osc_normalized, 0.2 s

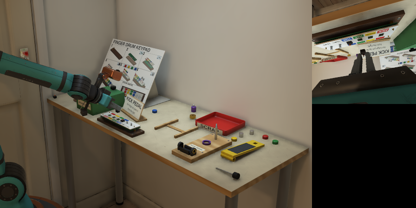R 505 -187 88, 80 -9 -59, 12 99 0, 12. Base. Camera -677 -1451 737, 71 62 -35, 66 -75 -1

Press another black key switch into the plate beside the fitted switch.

[-0.004, -0.005, -0.034, 0.000, 0.000, 0.000, 0.99, 0.000, 0.000, 0.000]
